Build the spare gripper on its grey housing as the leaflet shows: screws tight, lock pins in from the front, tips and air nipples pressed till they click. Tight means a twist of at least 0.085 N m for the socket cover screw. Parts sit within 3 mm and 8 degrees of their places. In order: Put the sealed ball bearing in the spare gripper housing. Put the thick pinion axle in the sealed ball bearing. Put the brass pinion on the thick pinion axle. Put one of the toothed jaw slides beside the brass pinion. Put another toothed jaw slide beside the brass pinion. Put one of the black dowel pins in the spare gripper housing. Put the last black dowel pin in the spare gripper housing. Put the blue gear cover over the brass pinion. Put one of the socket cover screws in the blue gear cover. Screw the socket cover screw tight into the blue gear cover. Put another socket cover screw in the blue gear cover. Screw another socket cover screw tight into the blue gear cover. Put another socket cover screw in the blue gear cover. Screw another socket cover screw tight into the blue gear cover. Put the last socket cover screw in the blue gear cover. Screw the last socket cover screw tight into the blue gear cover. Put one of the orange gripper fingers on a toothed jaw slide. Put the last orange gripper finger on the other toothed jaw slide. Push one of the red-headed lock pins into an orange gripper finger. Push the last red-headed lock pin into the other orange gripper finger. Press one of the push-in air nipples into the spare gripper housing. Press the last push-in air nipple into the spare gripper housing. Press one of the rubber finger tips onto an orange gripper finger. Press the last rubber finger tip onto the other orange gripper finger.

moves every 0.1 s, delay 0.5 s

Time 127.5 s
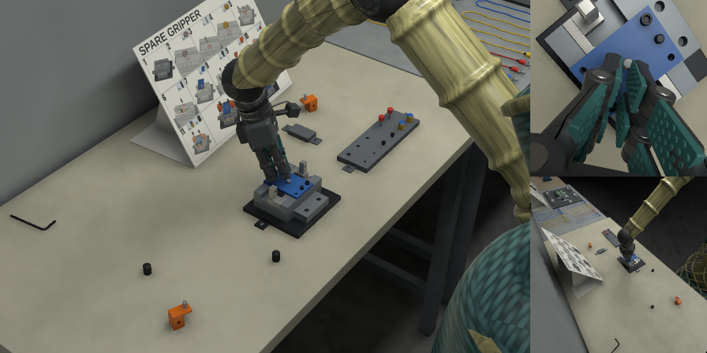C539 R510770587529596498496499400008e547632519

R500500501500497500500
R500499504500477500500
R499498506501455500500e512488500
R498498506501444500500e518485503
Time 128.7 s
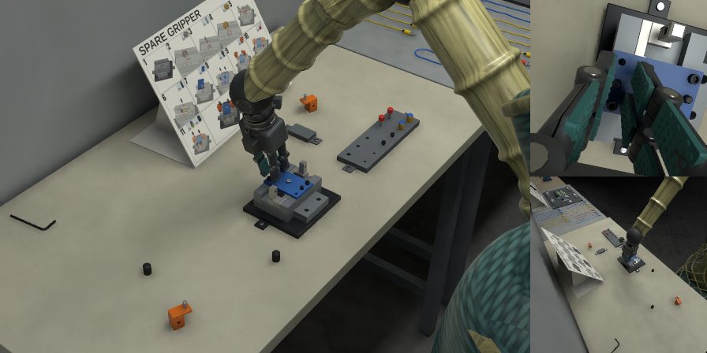C539 R508770590517596524583500444017e557625522

R496500496500456501500e559523549
R497500496500458501500e560532549
R497501496499459500500
R498502496499459500500
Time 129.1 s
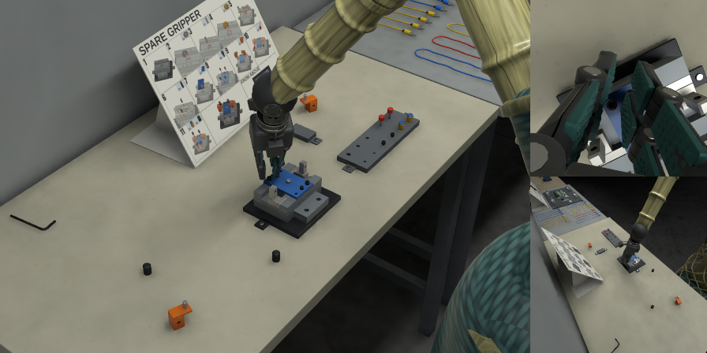C539 R505769591492596528596500528017e577623536

R499503496499461501483
R500503496500475501500
R500501498500491500500
hold
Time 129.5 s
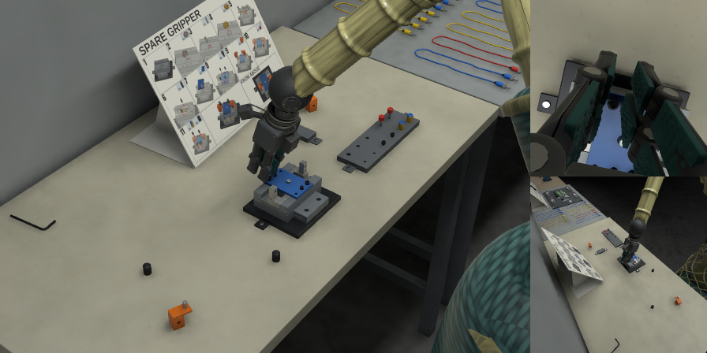C539 R503769589476596517556499583017e601632556

R499499500500502500500
R500499502500516501500e488484490
R500500504500533500500
R501500505500541499500
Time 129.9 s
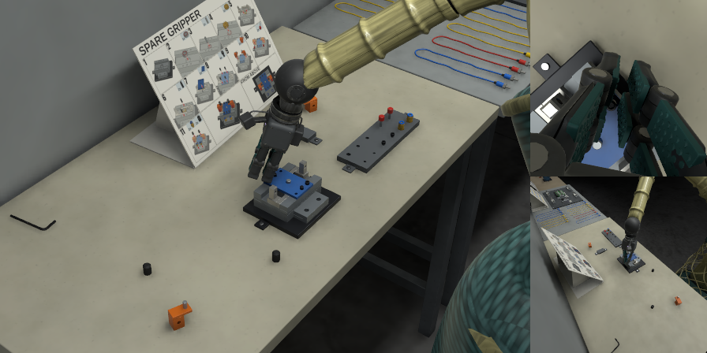C539 R502771587471596502506500600008e618649571

R502500505500543499500e446458455
R503500505500543499500e443464452
R504500504500545499500e439470450
R505500503501547499500e439478450
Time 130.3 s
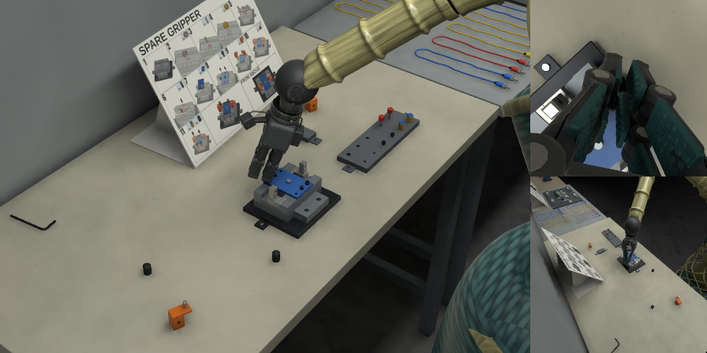C539 R502771588471595504515500599008e616647570

R506499503501550499500e442486452
R507499502501553499500e446495456
R508499500501556499500e450501462
R508499498501559500500e455506468
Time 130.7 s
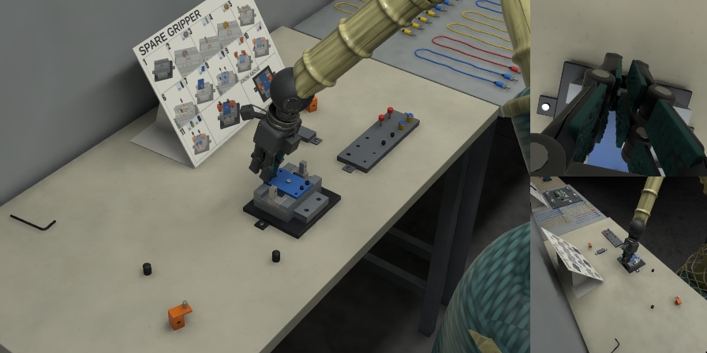C539 R503771589477596518564501576008e595629552

R507499497501559500500e461510475
R507499495501558500500e466513482
R505499494501558499500e472514487
R504499493501559499500e476515492
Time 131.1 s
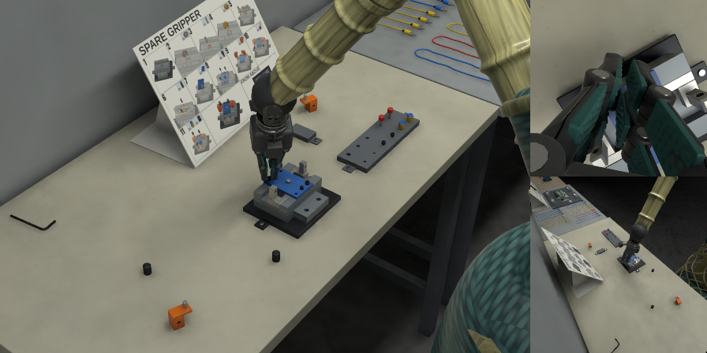C539 R505771591496596528599500513008e571623532

R502499493501555499500e482513495
R501499495501533500500
R501499498501511500500
hold
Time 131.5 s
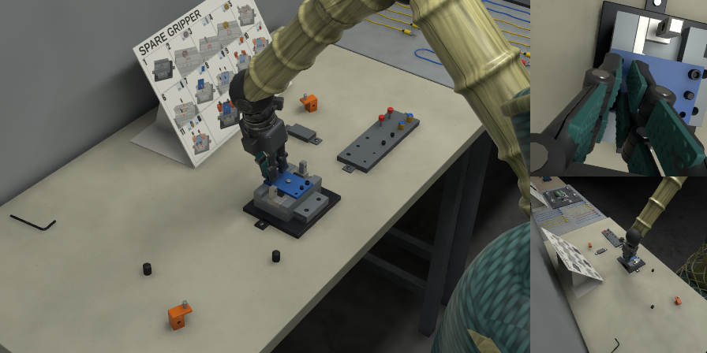C539 R509771589522596518565500424008e555627522

hold
R500499500500500500510
R500499500500500500509
hold
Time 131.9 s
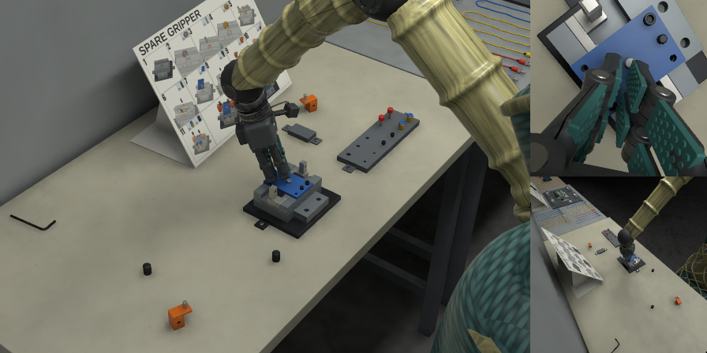C539 R510770587529596498497499400008e548632520

hold
R500500501500487500500
R500499504500463500500
R499498506500447500500e516487502
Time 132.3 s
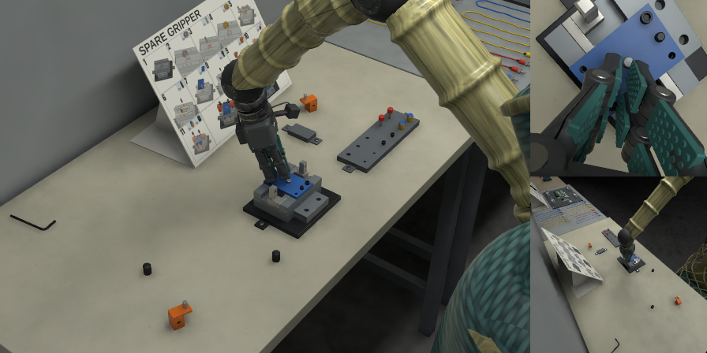C539 R510770587529596499495500400009e547632520

R496498507500442500500e522485506
R495499506500441500500e526486510
R494500504501442500500e530486514
R493499502500442500500e536489521
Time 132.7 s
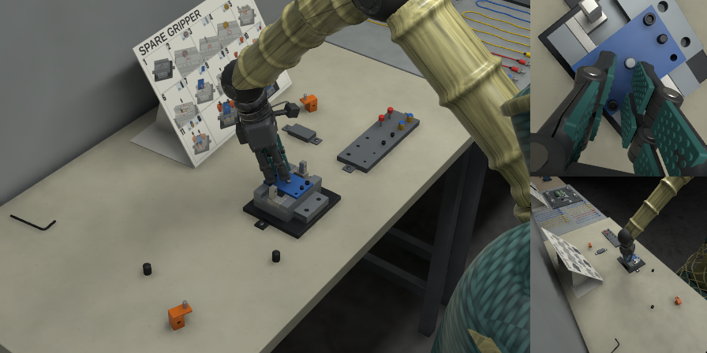C539 R510770587529596499498500400017e548632520

R492498501500442500500e544492529
R493499500500444501500
R494500499499448501500
R494499497499451500500
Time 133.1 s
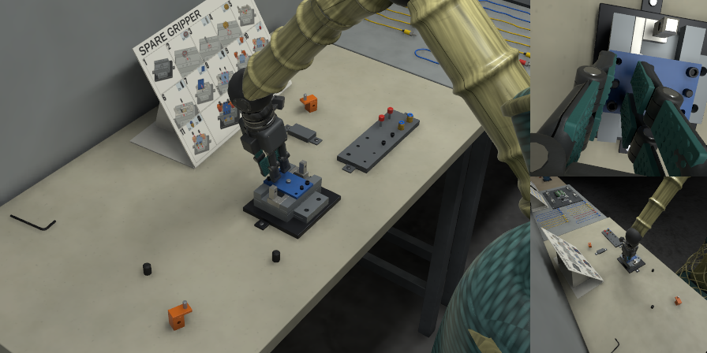C539 R508770590519596522578500437017e557626522

R495500496500454500500e559521549
R496500496500456501500
R497501496499457501500
R498502495499458500500
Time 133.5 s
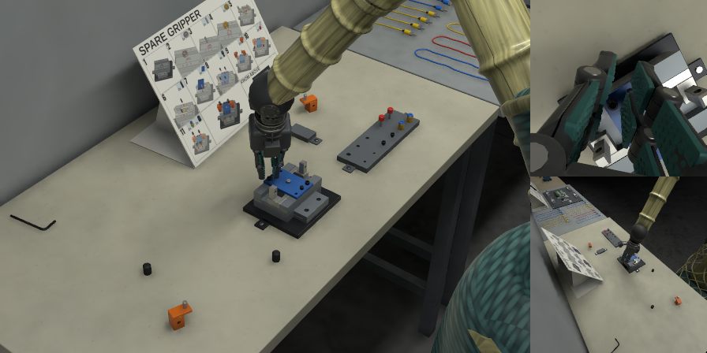C539 R505770591495596529598500520017e575623534

R499503495500459500483e547548540
R499503496500470501500
R500501499499487501500
hold
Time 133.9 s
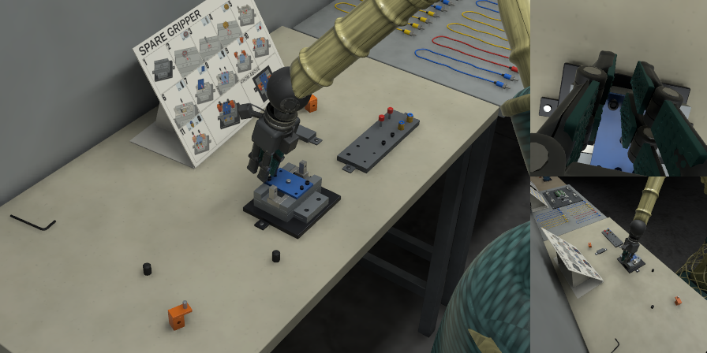C539 R503769589477596518560499580017e599631555

hold
R500500501500511500500
R501500503500528500500
R501501505500539499500e457457465
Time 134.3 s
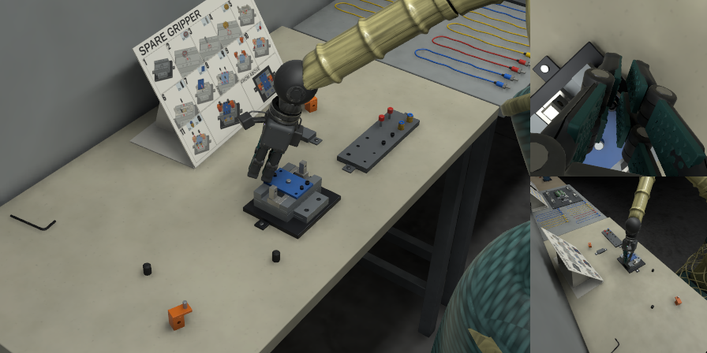C539 R502770587471596503508499600008e618649571

R502501505500542498500e448457458
R503500504500543499500e442461453
R504500504500545499500e439467450
R505500503500547499500e439476451
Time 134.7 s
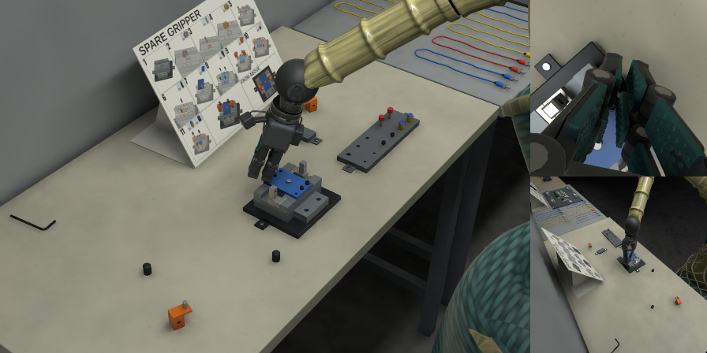C539 R502770587471596502507500600008e617648571

R506500502501549499500e442484452
R507500501501551499500
R507500500500553499500
R507500499500554499500e456504469
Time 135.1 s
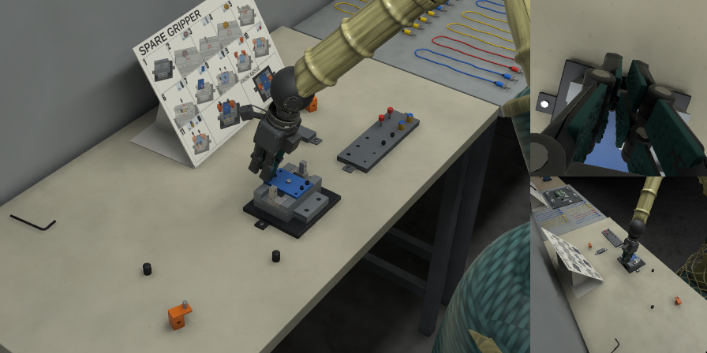C539 R503770589476596517560501580008e597631554

R507500497501554500500e462507475
R507500496502554500500e467510480
R505500495501554499500e471512485
R504500494501554499500e475513490
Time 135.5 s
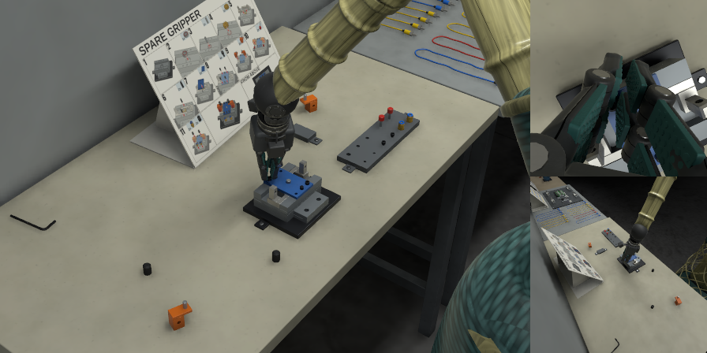C539 R505770591494596528598500520008e573623534

R503500493501554500500e479512492
R501500493501554500500e483512495
R500500493501547499500e487510497
R499500496501527499500e493505498
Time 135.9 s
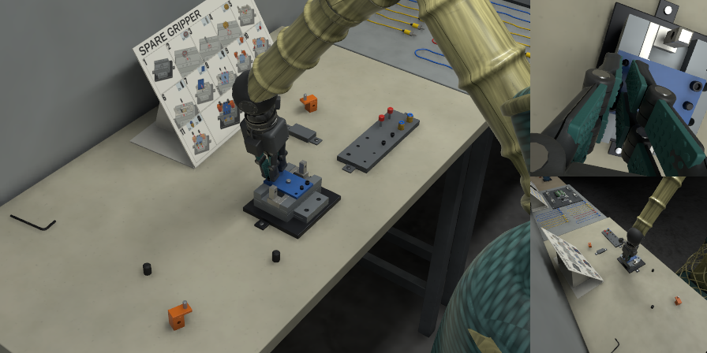C539 R508770590517596523581500441008e557626523

hold
R500500500501501500500
hold
R500500500500500500510
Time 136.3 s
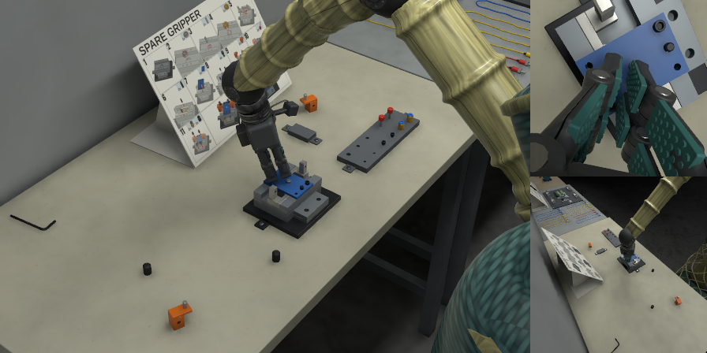C539 R510770587529596499502499400008e549632521

R500500500500500500509
hold
hold
R500500501500493500500
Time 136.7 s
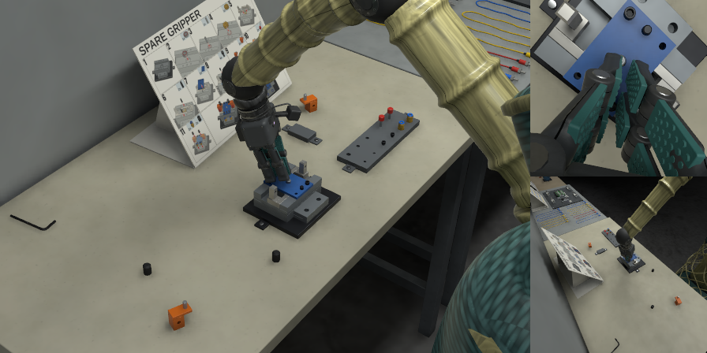C539 R510770586529596493478500403008e547633521

R500500504500472500500
R500500506500453500500e511490499
R499499506500446500500e516487502
R498499506500446500500e519486504
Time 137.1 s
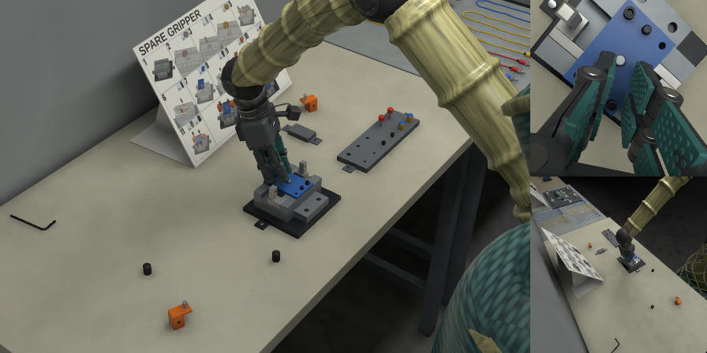C539 R510770586529596493478500403016e547633521

R496499506500446501500e522486507
R494500505500445501500e526487511
R493499504500445500500e531489516
R493500502500446500500e536492523
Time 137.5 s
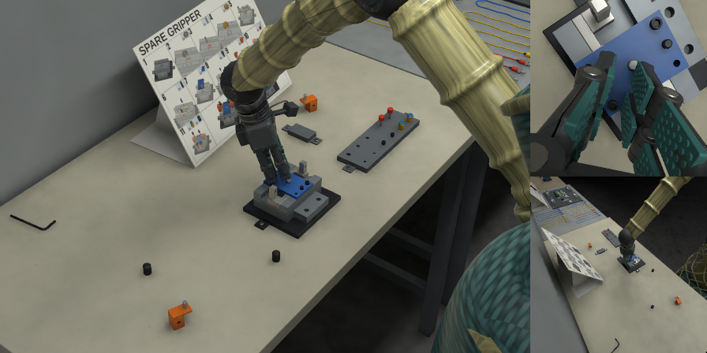C539 R510770587529596502506500400017e549631520

R493501500500446501500e542495530
R494501499500453501483e541500531
R497501499500474500500e525502520
R499501500500493500500
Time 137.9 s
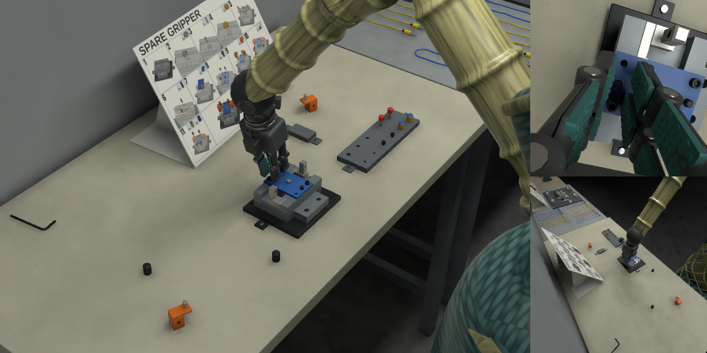C539 R508770590516596525585500447017e559625524

hold
R501501500500508501500
R504501500500529501500
R506501500500547500500e459501469
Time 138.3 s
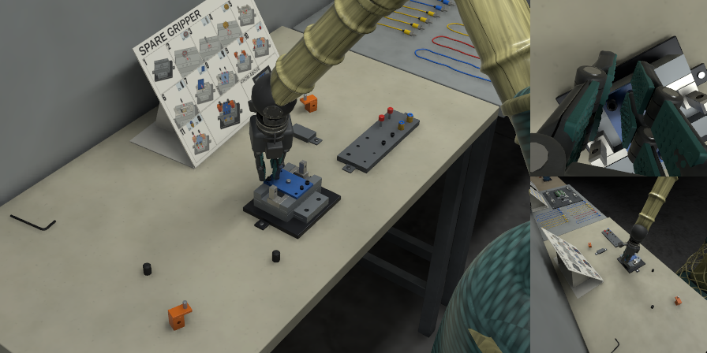C539 R505770591493596529597500523016e575623536

R507501499500555499500e457506470
R507501497501556499500e460509474
R507501496501556500500e465511480
R506501495501556500500e469512484
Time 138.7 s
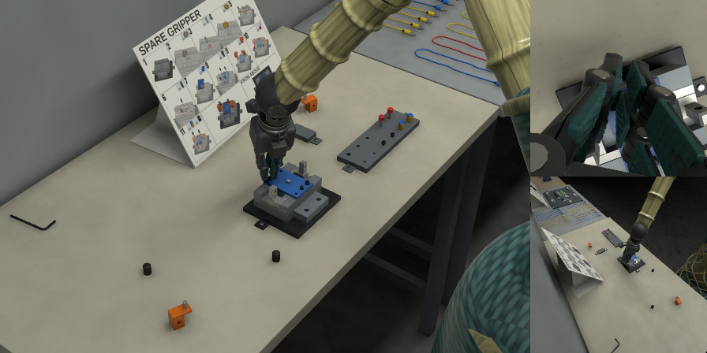C539 R505770591492596528597500526008e576623537

R505501494501556499500e473514489
R503501493501556499500e477514492
R502501492502556499500e481514495
R500501493502548499510
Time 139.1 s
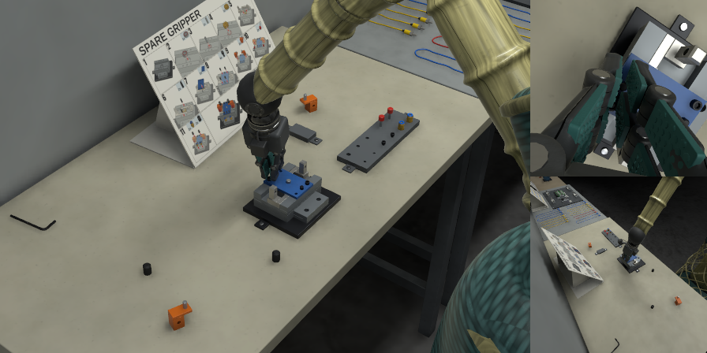C539 R508770590514596525588500452008e561625525

R499501496501528499509
hold
hold
R501501501500494500500
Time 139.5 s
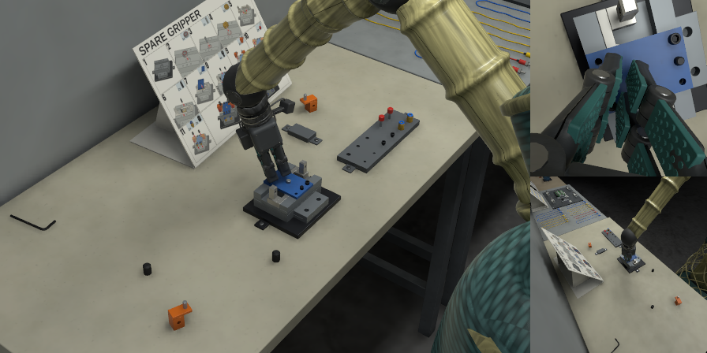C539 R510770588528596505523499403008e551630521

R501500503500473500500
R500499506500454500500e510489499
R499499507500447500500e515487502
R498499506500446500500e519486504
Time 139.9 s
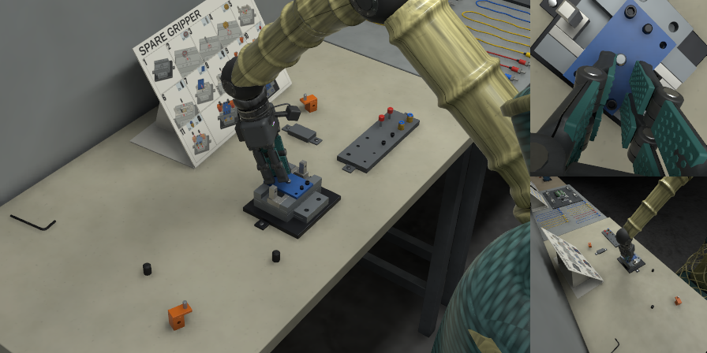C539 R509770586528596493478500402016e547633521

R496499505500445500500e522486506
R494499504500446501500e526487510
R493499504500446501500e531489516
R493500503500446500500e536492523
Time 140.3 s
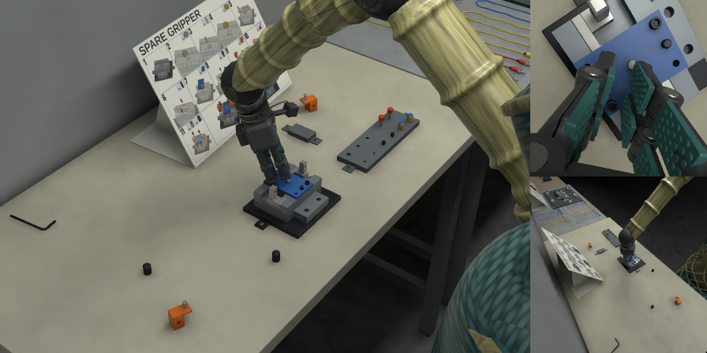C539 R510770587529596505517500401017e549631520

R493501501500446500500e541496530
R494502499500453501483e541500532
R497501499500474501500e525501519
hold
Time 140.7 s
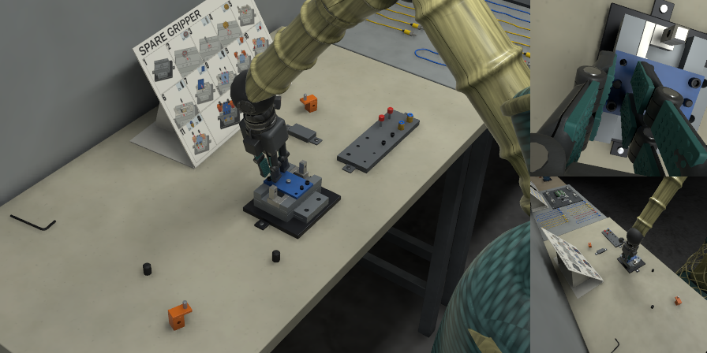C539 R508770590516596524584500446017e559625524

hold
R501501500500508500500
R504501501500529500500e473499480
R506501500500547500500e460501470
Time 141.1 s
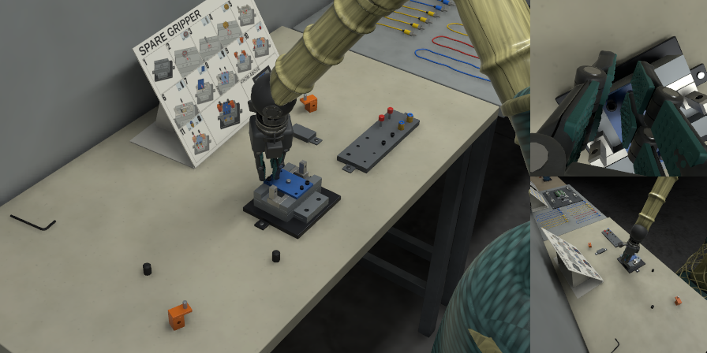C539 R505770591494596529597500523017e575623536

R507501499501555500500e457505469
R507501497501556500500e459508473
R507501496501556500500e464511479
R506501495501556499500e469513485
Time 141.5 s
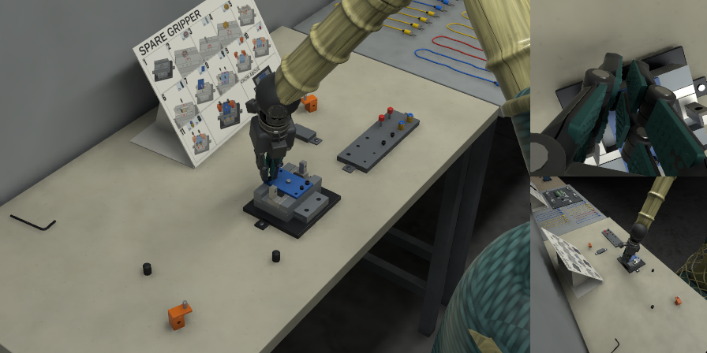C539 R505770591491596528596500529008e576623536

R505501494501556499500e473514489
R503501493501557499500e477514492
R502501492501556499500e482514495
R500501493502549499500e486511496
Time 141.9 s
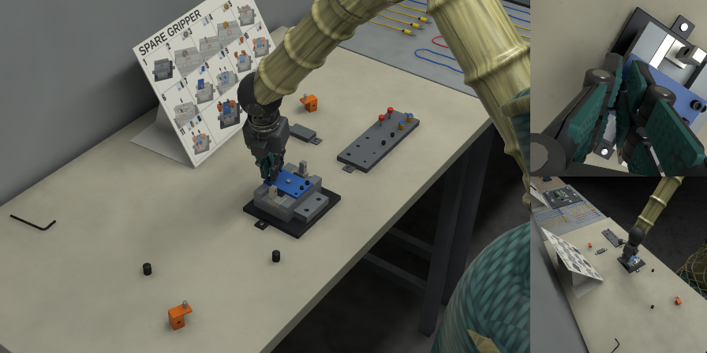C539 R508770590513596525588500453008e561625525

R500501496501527499500e491506497
R500501498501509500500e495503498
hold
hold
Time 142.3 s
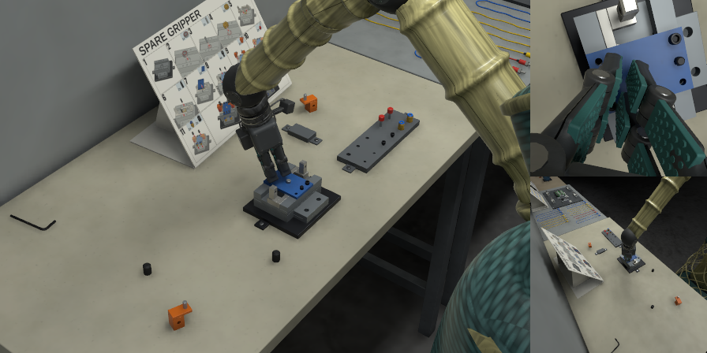C539 R510770588528596506523499403008e550630521

R500501499500501499510
R500501499500501499509
hold
hold
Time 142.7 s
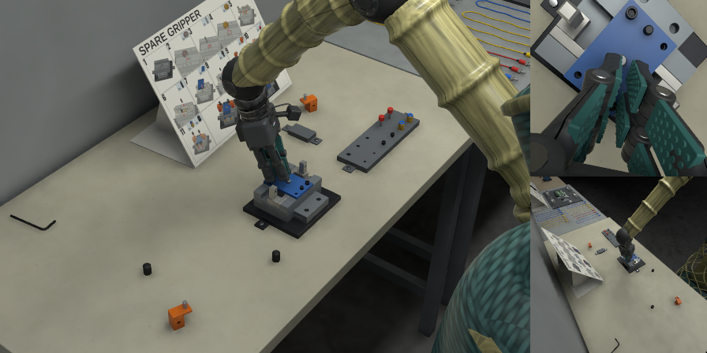C539 R510770586528596494479500402008e547633520

R500500501500494500500
R500500504500473500500
R500499506500454500500e512490501
R499499507500447500500e517487504
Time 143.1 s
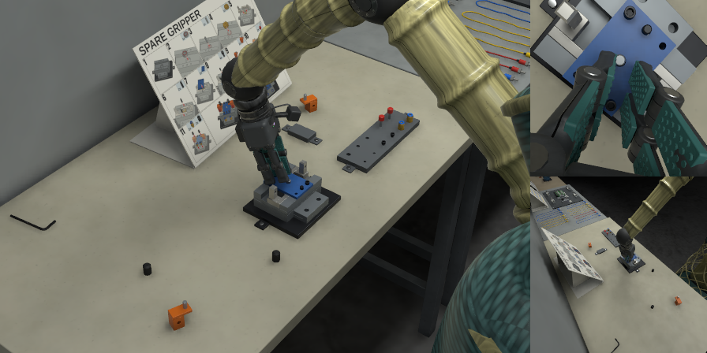C539 R510770586529596494478500402017e546633520

R498499507500446500500e519486504
R496499505500446500500e521487507
R494499504500445500500e526487511
R493499504500446500500e531489517
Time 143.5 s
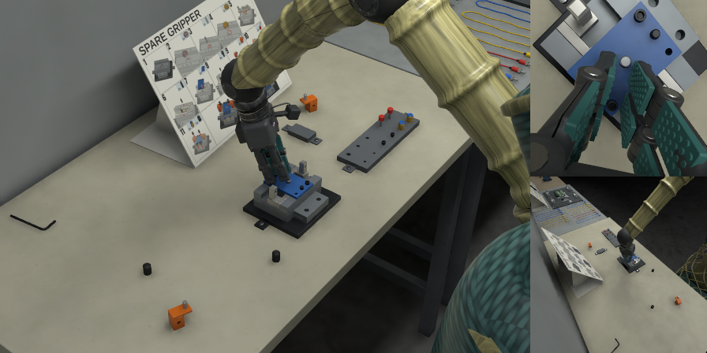C539 R510770586529596497488501401016e547632519

R493500502500446500500e536492523
R493501500500446501500e541495529
R494501499500453501483e541500531
R497500499500474500500
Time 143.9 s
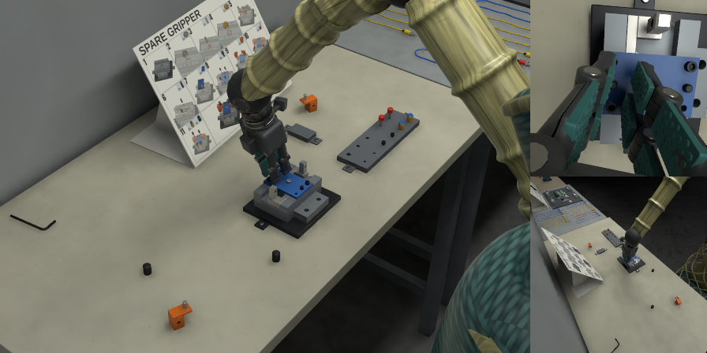C539 R509770590520596521571500430017e556627522

R499501500500493500500
hold
R500501500500508500500
R504501501499529500500
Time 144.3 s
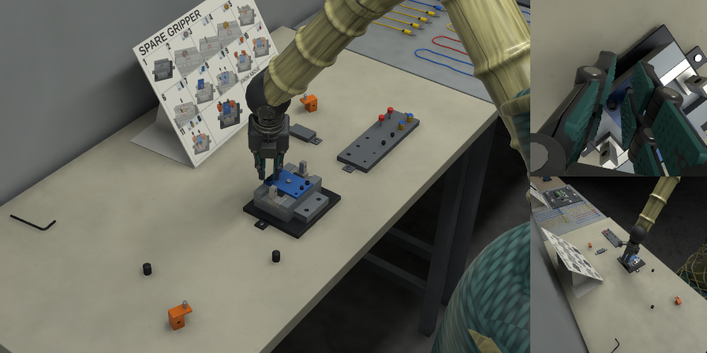C539 R506771591498596530600500506017e571623532

R506501501500547500500e460501471
R507501499501555500500e457505470
R507501498501556500500e459508473
R507501496501556500500e465511479
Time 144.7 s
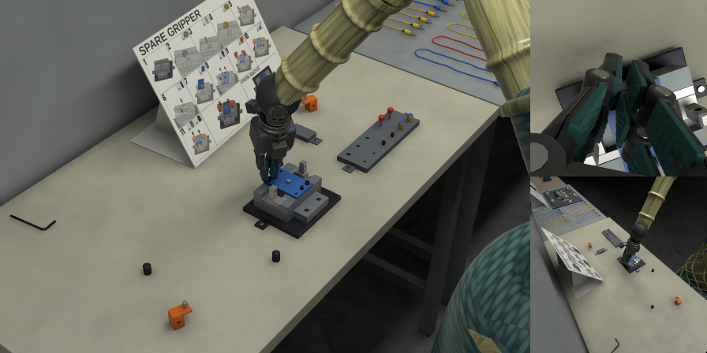C539 R505770591491595529595500530008e577623537

R506501495501556500500e469513484
R505501494501556499500e473514488
R503501493501556499500e477514492
R502501492502556499500e481514495
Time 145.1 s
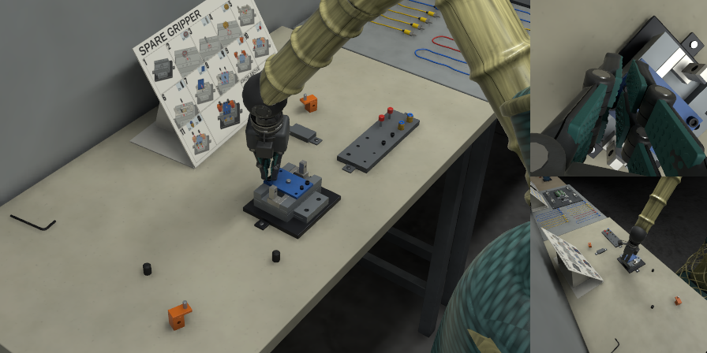C539 R507770591508596528596500472008e564624527

R500501493502550499510
R500501496501528499509
hold
hold
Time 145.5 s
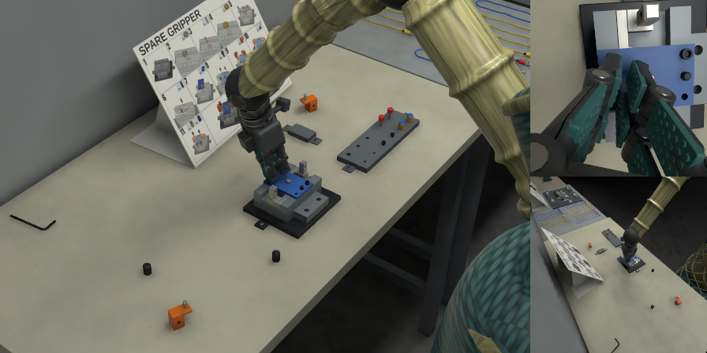C539 R509770588526596512543499410008e552629521

R501501500500494500500
R501500503500473500500
R500499506500455500500e510490499
R498499507500448500500e515488502
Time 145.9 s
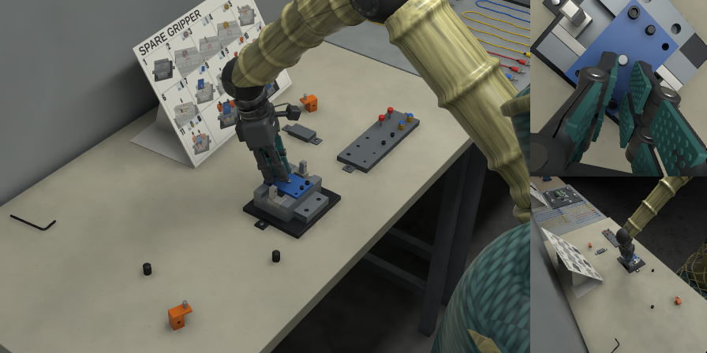C539 R509770586528596494481500402014e547633520

R497499506500446500500e518486504
R496499505500446500500e521486507
R495499504501446500500e526487511
R494500503501446500500
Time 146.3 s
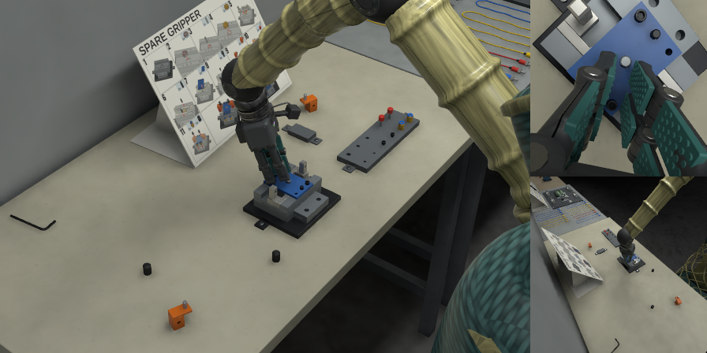C539 R510770587529596499498500400016e548632520

R493500502500445500500
R492500501499446500500e543496531
R494501500500453501483e544501535
R498501500500473501500e527502521
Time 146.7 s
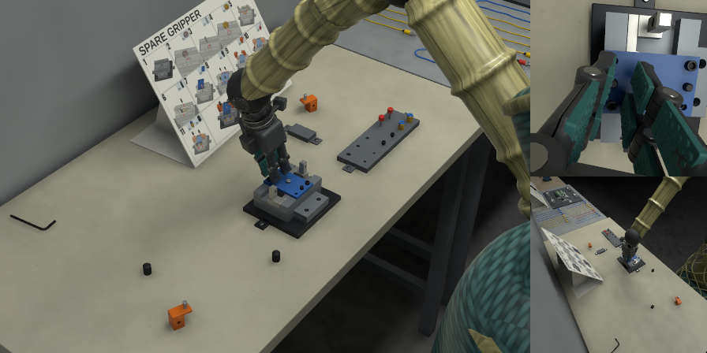C539 R509770590520596521572500430017e555627522

R499501500
hold
R501501499500508500500
R504501500500529500500
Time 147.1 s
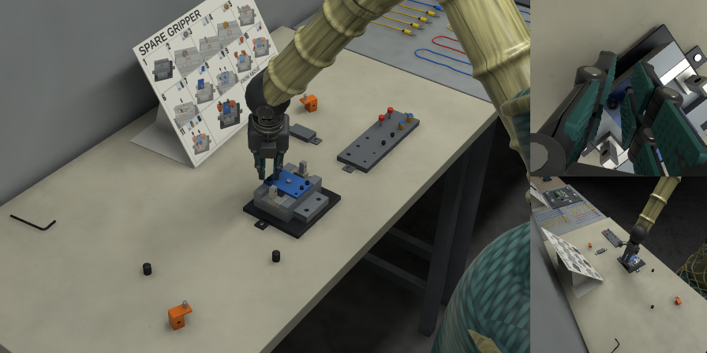C539 R505770591499596529600499506017e570623532

R507501500500548500500e459501471
R507501498500555499500e458505472
R507501497500556500500e461509475
R507501496501556500500e465512479
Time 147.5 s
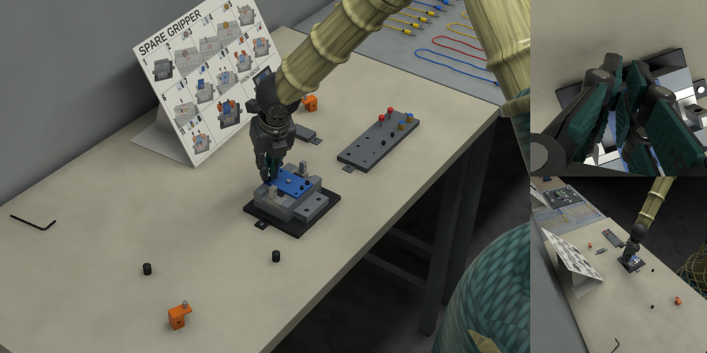C539 R505770591491595528595500530008e577624537

R506501494501555500500e470513484
R504501493501556499500e473514489
R503501492501557499500e477515493
R501501492501556499500e481514495
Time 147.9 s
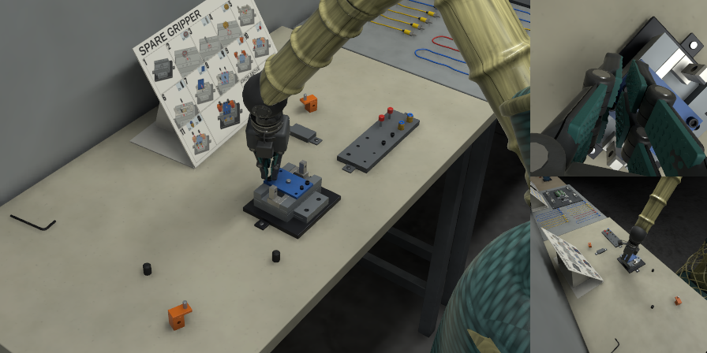C539 R507770591505596529598500482008e564624527

R500501493501548499500e486511497
R499501496501528499500e491506498
Re496503498
R499501499501502500500
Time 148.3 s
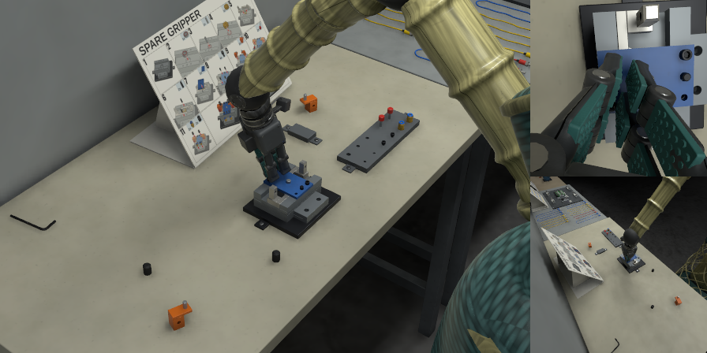C539 R510770589526596512543499410008e552629521

hold
R499501500500501500510
R499501500500501500509
hold
